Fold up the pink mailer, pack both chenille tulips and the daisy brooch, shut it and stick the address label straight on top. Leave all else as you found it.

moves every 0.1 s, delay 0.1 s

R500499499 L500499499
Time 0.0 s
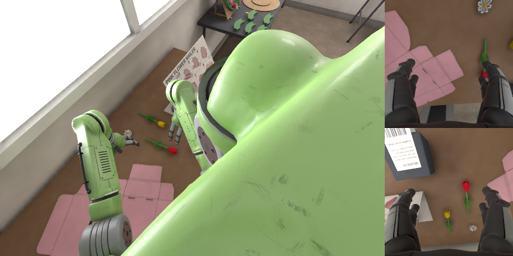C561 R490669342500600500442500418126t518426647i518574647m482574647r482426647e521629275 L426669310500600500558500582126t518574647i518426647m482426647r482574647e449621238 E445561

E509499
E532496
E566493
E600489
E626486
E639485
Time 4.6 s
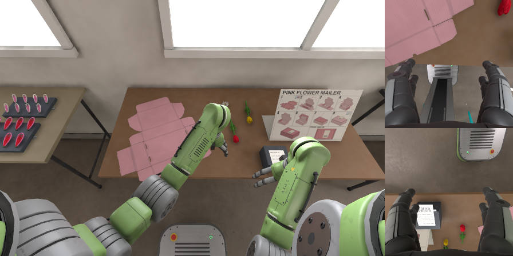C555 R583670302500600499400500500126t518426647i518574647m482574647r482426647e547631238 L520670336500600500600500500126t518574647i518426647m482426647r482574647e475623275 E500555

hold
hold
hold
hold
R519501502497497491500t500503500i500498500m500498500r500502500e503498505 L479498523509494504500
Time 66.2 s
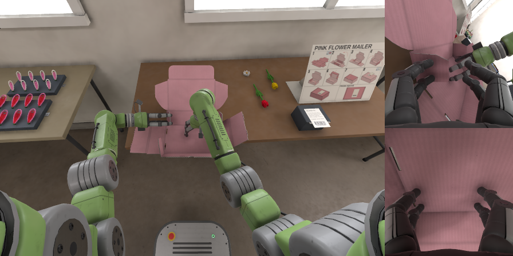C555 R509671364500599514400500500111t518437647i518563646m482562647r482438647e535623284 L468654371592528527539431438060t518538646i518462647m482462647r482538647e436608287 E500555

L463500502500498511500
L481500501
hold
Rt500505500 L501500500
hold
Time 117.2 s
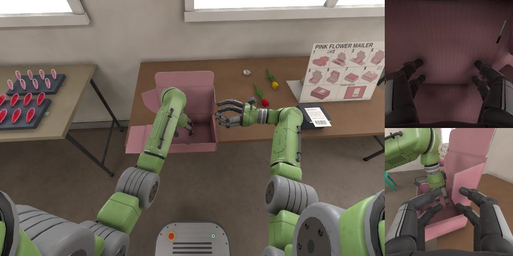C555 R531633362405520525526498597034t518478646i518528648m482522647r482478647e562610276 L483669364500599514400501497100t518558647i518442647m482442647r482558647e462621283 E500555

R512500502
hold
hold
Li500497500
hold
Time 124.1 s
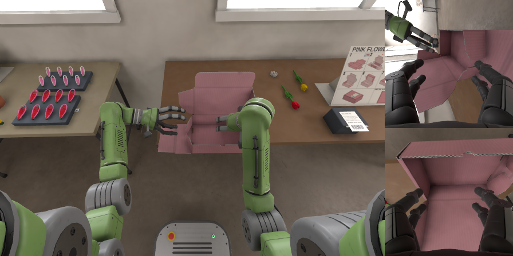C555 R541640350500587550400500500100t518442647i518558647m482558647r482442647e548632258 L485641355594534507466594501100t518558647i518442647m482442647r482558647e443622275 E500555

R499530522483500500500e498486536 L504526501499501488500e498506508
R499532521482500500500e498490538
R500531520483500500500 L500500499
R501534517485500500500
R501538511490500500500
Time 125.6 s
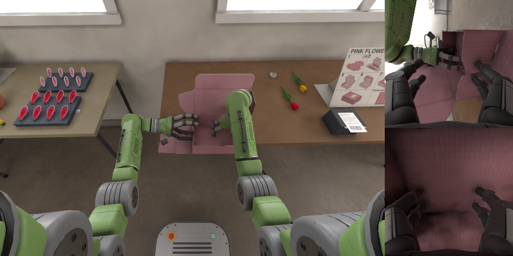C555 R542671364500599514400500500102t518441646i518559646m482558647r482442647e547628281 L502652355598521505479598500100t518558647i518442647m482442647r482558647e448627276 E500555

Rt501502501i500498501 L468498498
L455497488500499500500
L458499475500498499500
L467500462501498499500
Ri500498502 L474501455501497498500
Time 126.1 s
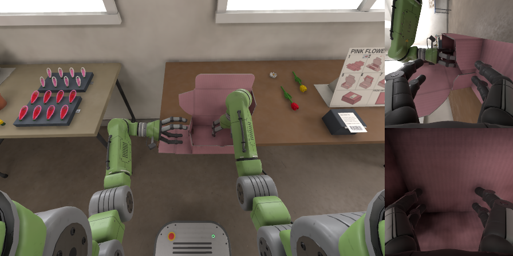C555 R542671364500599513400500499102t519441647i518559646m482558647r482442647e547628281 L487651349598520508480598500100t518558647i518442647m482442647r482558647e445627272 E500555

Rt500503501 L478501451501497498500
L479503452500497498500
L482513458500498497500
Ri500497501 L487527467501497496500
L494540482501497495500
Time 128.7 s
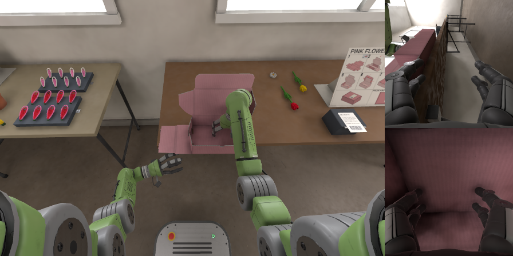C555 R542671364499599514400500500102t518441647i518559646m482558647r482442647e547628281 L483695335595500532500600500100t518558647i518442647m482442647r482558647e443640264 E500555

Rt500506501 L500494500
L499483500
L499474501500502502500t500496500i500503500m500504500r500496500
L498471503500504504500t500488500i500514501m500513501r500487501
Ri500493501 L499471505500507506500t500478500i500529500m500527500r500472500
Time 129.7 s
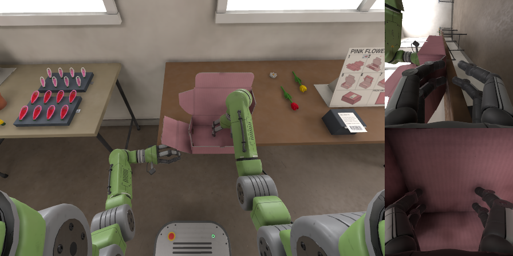C555 R542671364500599514400500500101t518441647i518559646m482558647r482442647e547628281 L484674338598514517486599500040t518532645i518476645m482479645r482524645e445636260 E500555

L502471507499506503500t500494500i500499500m500484500r500499500
Rt500507501i500492502 L503471507499506502500t500495500i500501500m500489499r500498500
L506472506499505502500t500493499i500514498m500514499r500487498
L508473507499505501500t500503500i500498500m500507500r500502500
L511475508499505501500t501500500i500499500m500504500r500501500
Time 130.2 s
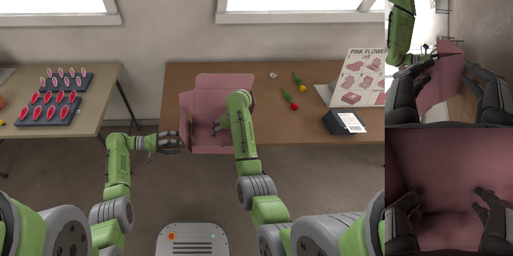C555 R542671364499599514400499500101t519441647i518559646m482558647r482442647e547629281 L485660341598519507481598500053t518536646i518467646m482458646r482534646e445631265 E500555

L515478510499504501500i500496501m500500501r500503501
L520483510t500492499i500510499m500509499r500489498
L525488510500500498500t500481496i500527493m500527495r500472493
L524493508501499501500t500470491i500541484m500541486r500458484
L518496504501498510500t500505501i500491501m500496501r500508501
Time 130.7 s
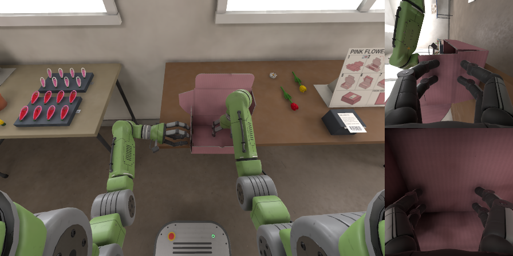C555 R542671364499599514400499500101t519442647i518559647m482558647r482442647e547629281 L495651346598519502481598500029t519525644i518480643m482476644r482520643e446629270 E500555

Ri500491502 L513498501500499520500i500478506m500480505r500522506
L511498500500499524500t500523505
Rt500507501i500492501 L512501500500500526500t500518503i500481503m500488502
Ri500492501 L512503500500500527500t500504501i500487502r500511502
L513505500499500527500t500498500i500489501r500513502
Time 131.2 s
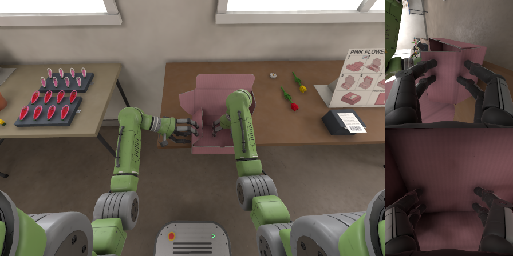C555 R542671364499599514400499500099t518442647i518557647m482558647r482442647e548629282 L500650348585552504448585500054t519538647i518468646m482465647r482525645e450626269 E500555

Ri500493501 L513507499499500527500i500492501m500501500r500515503
L512509499499500527500i500495501r500518503
L511512499499500527500i500497501r500519504
L510514499499500527500i500499501r500521504
L510516499498500527500i500501500r500523504
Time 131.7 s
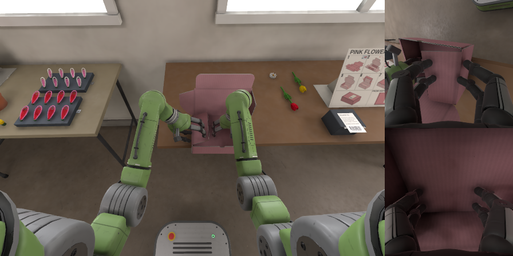C555 R542672364500599514400499500099t518442647i518557647m482558647r482442647e547629282 L503652348552585505415552500059t519535647i518460647m482466647r482525643e456620272 E500555

L508519499498500527500i500502500r500525504
L506522499498500527500i500503500r500526505
L504524499498500525500t500496500i500504500m500503500r500510505
Ri500494502 L502527499497500523500i500505500r500506504
L499529499496501517500t500495500i500510500m500505500r500505504
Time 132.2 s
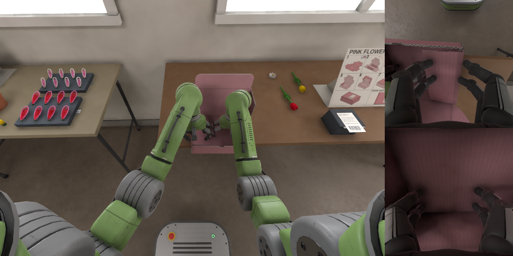C555 R541672365500599514400500500098t518443647i518557647m482558647r482442647e547629282 L505654349509599507400509499056t519533647i518462647m482467647r482526642e466614278 E500555

Rt501504501 L498530499496501509500t500494499i500509499m500509499r500498504
Rt501504500i500494501 L496531499496501503500t500481494i500529492m500528491r500480499
R500510499 L495534498496501501500t500469487i500543481m500542479r500465490
Rt501503500 L497534498496501498500t500469486i500543478m500540477r500464489
R501503503499500500500i500497501 L504500504499500499500t500472487i500535481m500528484r500464491
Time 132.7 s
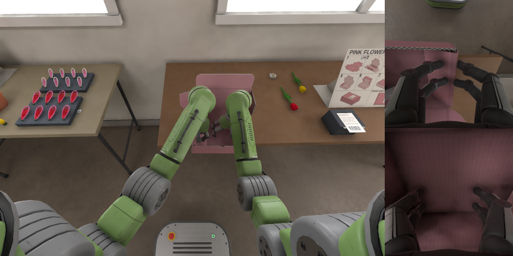C555 R542672365499599515400499500095t519445647i518555647m482558647r482442647e548629283 L503658350493599508400493499013t519518642i518489639m482494638r482516633e471614281 E500555

Rt501501501 Lt500475488i500522489m500525487r500468494
Ri500501500 Lr500469490
Rt500498500i500503500 Lt500480490i500518491m500525485r500469483
Rt499497500i500504500 L501508497t499478489i500519490m500527483r500468481
R500504498t499496499i500505499 L500506497t499479489i500518490m500526484r500470482
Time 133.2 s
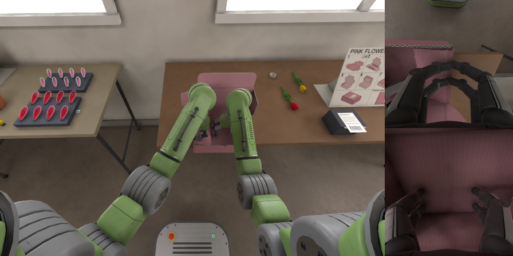C555 R541671364499599513400499500091t519446647i518552648m482558647r482442647e547628282 L503655349494599508400494498000t519509641i518499636m482497639r482507639e471612279 E500555

R500507499i500506499 L500498497t500509505i500479510m500487507r500511507
R500509499i500507499 L497490498499500497500t500508503i500484509m500486507
R500509498 L491482498500500488500t500508503r500511505
Ri500507500 L484478498501500479500t500505502i500489505r500507502
L482477498501500475500t500508501i500487503m500492501r500508501
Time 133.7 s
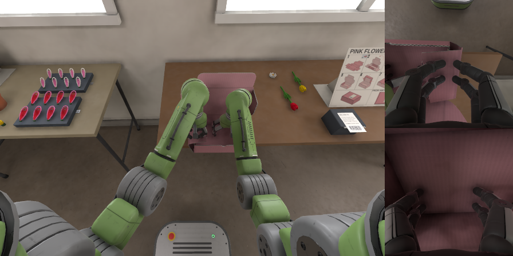C555 R541671365499599513400499500096t519444646i518555646m482558647r482442647e547628282 L501650348505600508400505498015t518516646i518485646m482484646r482516646e468611278 E500555

Ri500507500 L481480499500500474500t500505500i500491501m500496500r500504500
Rt500497501i500508500 L477486499500500475500t500508500i500491500m500491500r500508500
Ri500509500 L471493499500500475500t500502500i500500499m500497500r500502500
Ri500509499 L466500499500500475500t500506500i500496499m500493500r500507500
L463505500500500475500t500503500i500499500m500497500r500504500
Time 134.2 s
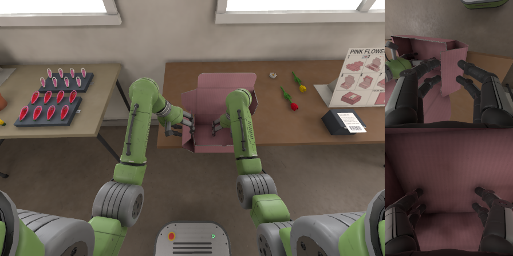C555 R542671365500599513400500501101t519442647i518559647m482558647r482442647e547628282 L491641348548587510412548499034t518524647i518475647m482476647r482523647e455613271 E500555

Rt499498500 L462508500500500475500t500508500i500492500m500492500r500509500
Ri500502500 L467508500500500478500t500512500i500488500m500488500r500512500
L481504500500500487500t500511500m500488500r500511500
Lm500492500r500508500
Rt500505501i500492502m500493501r500507501
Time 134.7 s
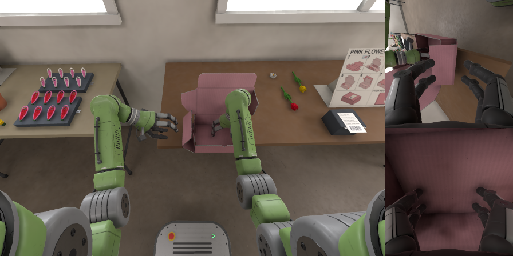C555 R542672365500599513400500501104t518441647i518562646m482558647r482442647e547628282 L477643348574566510434575499058t518537647i518463647m482463647r482536647e446617268 E500555

Rt500512501i500482502m500484501r500516501 Li500498500
Rt500518500i500472501m500475500r500525500
Rt500517500i500474501m500482499r500518499
Rt500510501i500482501m500496500r500504500
Rt500501501i500493501m500509501r500491501
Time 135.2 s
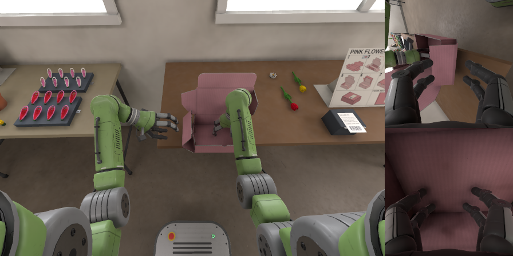C555 R542671365499599513400499501084t518451647i518550647m482536647r482464647e547628282 L477643348574566510433574499062t518539647i518461647m482461647r482539647e446617268 E500555

Rt500498501i500499501m500513501r500487501 L501501499
Rt500496500i500501501m500512500r500488500
Rt500495500i500503501m500509499r500491499
Rt500494500i500505501m500507499r500493499
Ri500505500m500505499r500495499 L501506500500500492500
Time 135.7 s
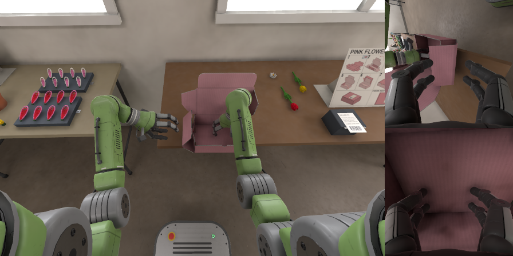C555 R542671365499599513400499500083t518451647i518550647m482551648r482449648e547628282 L477644348574567510433574499062t518539647i518461647m482461647r482539647e446617268 E500555

Rt500493499i500506500 L502515501500500481500
Rm500503500r500497500 L502522501500501474500
Rm500502500r500498500 L502523501500501473500
Rt500497500 L503523501501501473500
R500509497i500505500 L506523500501500473500
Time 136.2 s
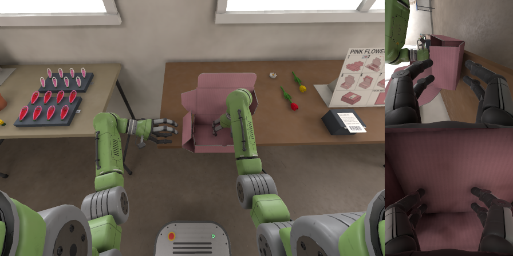C555 R542671365499599513400499500089t518446646i518551647m482556647r482444647e547628282 L478651348593536508464593499062t518539647i518461647m482461647r482539647e443622269 E500555

L513518501500500480500
L520511502500500490500
Rt500497500 L525504502500501500500
L526501501499501505500
L525496501499502511500
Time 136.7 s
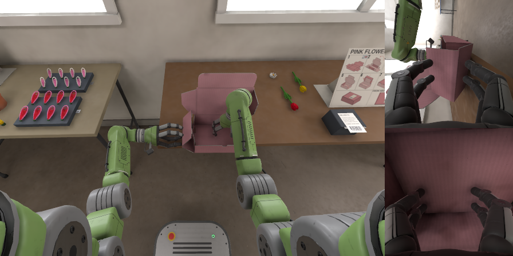C555 R542671365499599513400499500089t518446646i518551646m482556647r482444647e547628282 L487657349599515507485599500062t518539647i518461647m482461647r482539647e443626273 E500555

L522493501500502517500
L520491501500501521500
L519493500499500523500
L519495500499500524500
L519496500500500523500
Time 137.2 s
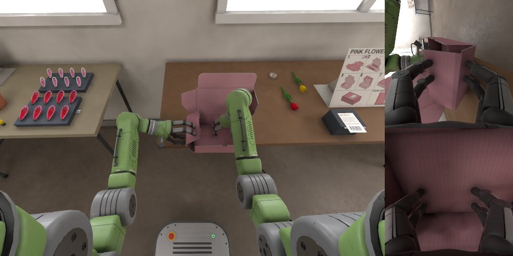C555 R542671365499599513400499500089t518446646i518551646m482556647r482444647e547628282 L497655349589546504454589499062t518539647i518461647m482461647r482539647e448624270 E500555

L518498500500500523500
L516500500500500523500
L515501500500500523500
L514502500500500523500i500501500m500501500r500499500
L512503500500500523500t500497500i500504500m500505500r500495500
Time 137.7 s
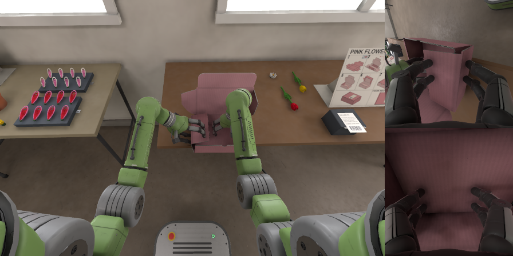C555 R542671365499599513400499500089t518446646i518551646m482556647r482444647e547628282 L505656349563578504422563499063t518539647i518461647m482461647r482539647e454619271 E500555

L511504500500500522500t500493499i500510499m500510499r500490499
L508503500500500516500
L504501500500500508500t500493499i500509499m500508499r500491499
Lt500493500i500507500m500507499r500491499
Lt500493499r500490498
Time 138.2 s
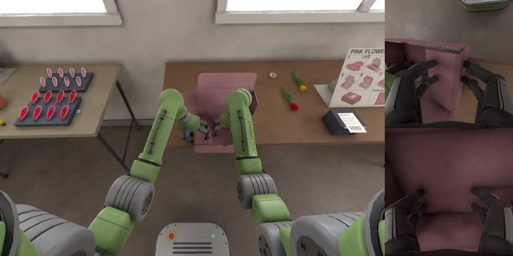C555 R542671365499599513400499500089t518446646i518551646m482556647r482444647e547628282 L507658349540592504408540499049t518534646i518470646m482471646r482534646e460615275 E500555

Lt500493499m500505499r500490498
Lt500492499i500504499r500490498
hold
Lt500494499i500501499m500501500r500492499
R500509497501500500500 Lt500495499i500499500m500500501r500494499
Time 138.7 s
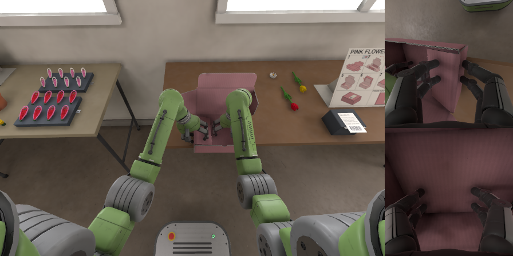C555 R542671365499599513400499500089t518445646i518551646m482556647r482444647e547628282 L507658349539592504408539499042t518532646i518474646m482475645r482531646e461615275 E500555

L503499500500500501500t500497499m500499500r500496499
L505503500500500510500t500499500r500499500
L506507500500500519500t500501500r500501500
L506508500500500522500
L504510500500501521500t500494499i500506499m500506500r500492499
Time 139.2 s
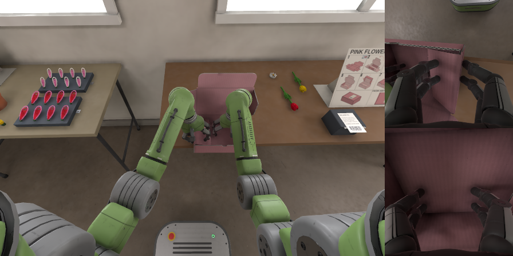C555 R542671365499599514400499500089t518445646i518550646m482556647r482444647e547629282 L508659349523597504403523499044t518533646i518473646m482475645r482532646e464614277 E500555

L501510500500501517500t500479494i500526492m500525492r500471491
L499510500500500512500t500467487i500541480m500540480r500455479
L500510499499500509500t500466485i500540477m500540476r500453475
Ri500507501m500501500r500499500 L503509500500500506500t500472487i500527485m500527484r500459477
L501511499500500502500i500524488m500525487r500460479
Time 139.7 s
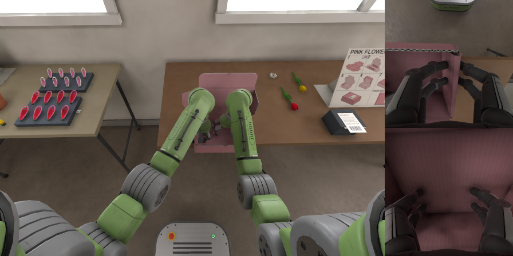C555 R542672365499599514400499500090t518443646i518549646m482556647r482444647e548629282 L507663350498600504400498499012t518520643i518493639m482493639r482520643e471611281 E500555

L498513499499500497500t500472487i500528484m500528484
L497515500499501494500t500471486i500529483m500530482r500458476
L496517499499501495500
L495518499
L495519500498500501500i500531481m500531480
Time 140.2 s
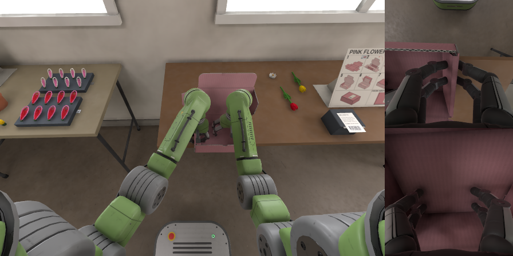C555 R542672366499599515400498501091t518443646i518550647m482556647r482444647e547629283 L506663351504600505400504499012t518519643i518491640m482492641r482519644e469612280 E500555

L494520500498500503500
L492520499498500504500
L492518499
L492516500498500501500
L492513499
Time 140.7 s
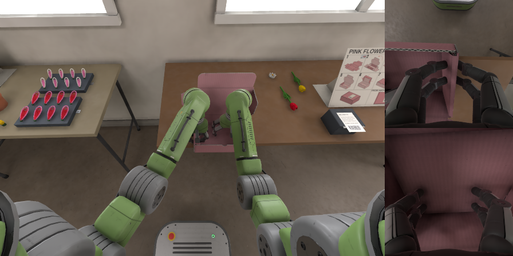C555 R541671366499599515400499501092t518444646i518552647m482556647r482444647e546629283 L505663351503600505400503499012t518518643i518491640m482491641r482518644e468612280 E500555

L492511499499500500500
L493510500
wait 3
L493510499
L493510499499500503500
hold
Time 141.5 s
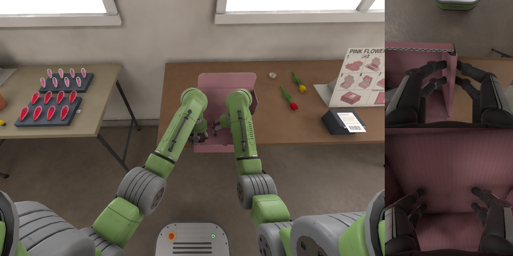C555 R541671365499599514400499500092t518444646i518552647m482556647r482444647e546629283 L504662350505600505400505499011t518517643i518490641m482490642r482516644e467612279 E500555

hold
L493511499498500503500
Lt500476488i500532481r500463478
L493511498499500504500t500481491i500525487m500526486r500471485
Lt500493497i500509496m500509496r500489496
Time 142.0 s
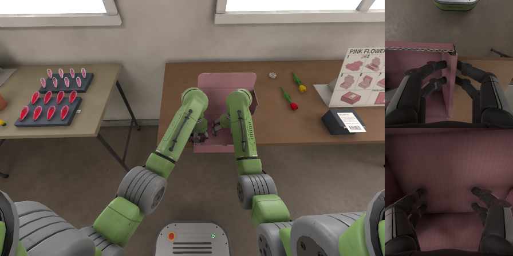C555 R541671365499599514400499500092t518444646i518552647m482556647r482444647e546629283 L504662350504600505400504498011t518517643i518490641m482490641r482516644e468612280 E500555

Lt500500499i500501500m500501500r500499500
L494511498498500503500t500501500i500499500m500499500r500501500
L494511498t500502500r500502500
L495517498t500502500i500500501m500500501r500502500
L495521499t500504503i500491505m500492504r500505502
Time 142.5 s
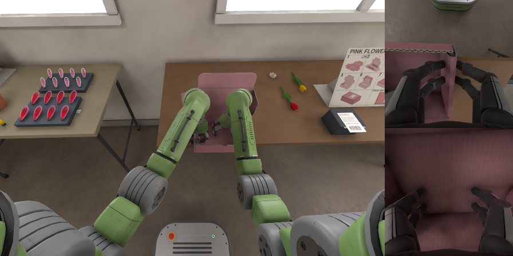C555 R541671365499599514400499500092t518444646i518552647m482556647r482444647e547629282 L504663350501600504400501498016t518518643i518486642m482486642r482517644e468612279 E500555

L494518499t500499501i500502502m500502501r500494499
L494511499t500489498i500516496m500517495r500481494
L495505499t500478491i500534484m500534484r500467484
Lt500478489i500538480m500538480r500466481
L496504498t500474485i500543473m500543473r500460473e500504500
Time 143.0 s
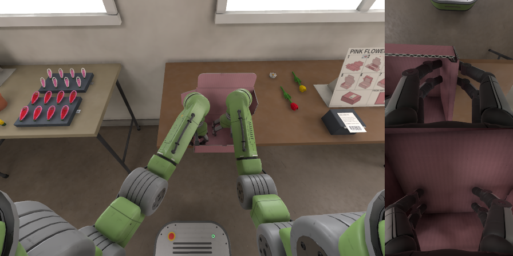C555 R541671365499599514400499500093t518444646i518553647m482556647r482444647e547629282 L504667350501600504400501498020t518516644i518481645m482481645r482515644e468614279 E500555

L497502498i500537476m500538476e500504500
L499500499t500476486i500532480m500533480r500462474
L499499499
L499497499
L499495499500500498500i500533479m500534478
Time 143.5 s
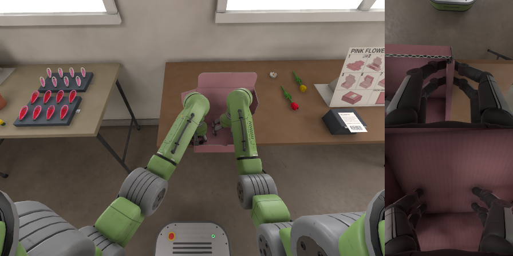C555 R541671365499599514400499500094t519443646i518553647m482556647r482444647e547628282 L503667349500600504400500498003t518510642i518491642m482491642r482509643e468614278 E500555

L499493499500500497500
L499490499500500497500
hold
L500493500i500534477m500535476r500462472
L500495500500501499500
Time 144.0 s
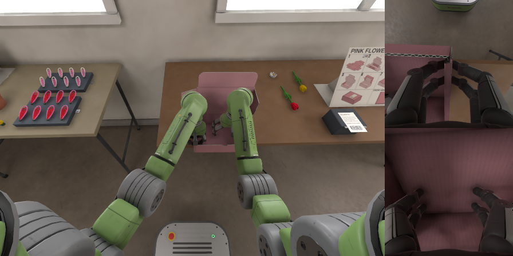C555 R541670365498599514400498500095t518444646i518555646m482556647r482444647e547628282 L503666348503600504400503498003t518510642i518491643m482491643r482509643e467614278 E500555

hold
L500495500
hold
Lt500479488i500531480m500532479r500465475
L501496500500500502500t500484492i500525487m500526486r500471482
L501498500500500505500t500488494i500520490m500522489r500475486
L501500500500501506500t500490495i500517492m500518491r500478488
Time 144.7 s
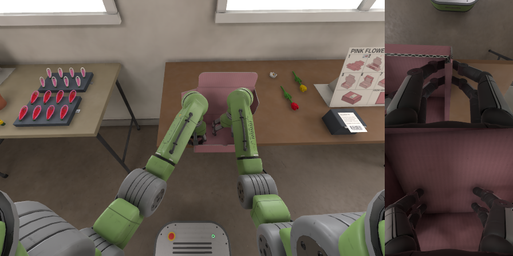C555 R542671365498599513400498500095t518444646i518554646m482556647r482444647e547628282 L503666349500600504400501498004t518510643i518491643m482491643r482510644e468614278 E500555

L501501500500501505500t500491496i500514494m500516493r500480489
L501503500500500505500t500492496i500512495m500514494r500481490
L501504500500500504500t500494497i500509496m500510496r500486493
L501503500500501501500t500498499i500503499m500503499r500495498
L500502500499501498500t500500499i500499500m500499500r500499500
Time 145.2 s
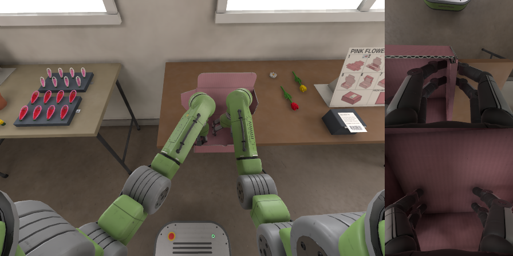C555 R541671365499599514400499500095t518443646i518554647m482556647r482444647e547628282 L503667349492600504400492498005t518511644i518491643m482491643r482511644e471613280 E500555

L500502500499500497500t500501500r500501500
Lt500501500i500498500m500498500
Lt500502500i500498500m500498500r500501500
Lt500505500i500493501m500493501r500506500
Lt500508502i500491502m500491502r500509501
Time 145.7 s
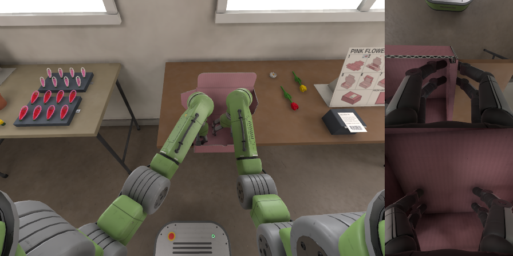C555 R541671365499599514400499500095t518443646i518554647m482556647r482444647e547628282 L503667349495600503400495498011t518514644i518488644m482488643r482514645e470613280 E500555

Lt500507502i500491502m500491502r500509501
R500508497 Lt500502502i500498502m500498502r500501501
R500505497 Li500501500
R500501497 Lt500495499i500508498m500508498r500491498
R500496497 Lt500497501i500502501m500502501r500498501
